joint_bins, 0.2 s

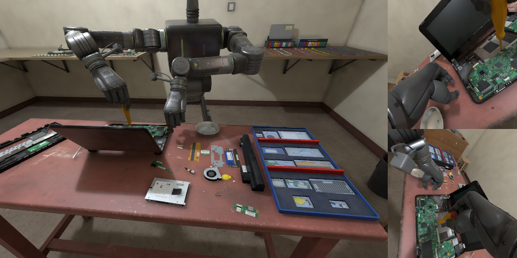R joints 125 76 -115 105 111 -52 -15, 495 -324 140, -4 10 -99, 78 62 3, 7, tips 15 31 124, 15 61 126, 7 45 63, -10 43 56, -22 41 51. L joints 90 -2 -90 83 45 -75 70, 521 -161 44, 0 0 -100, -94 34 0, 9, tips 15 -30 125, 15 -64 126, 6 -43 75, -10 -40 66, -21 -39 60. Torso joints 174. Base. Camera 1098 -164 399, -83 12 -54, 16 99 -2

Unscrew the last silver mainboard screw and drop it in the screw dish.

104 110 154 92 172 85 40 0 128 128 128 128 128 128 128 128 128 128 128 128 128 128 128 129 128 129 129 128 127 128 25 128 128 128 128 128 128 128 128 128 128 128 128 128 128 128 126 128 128 128
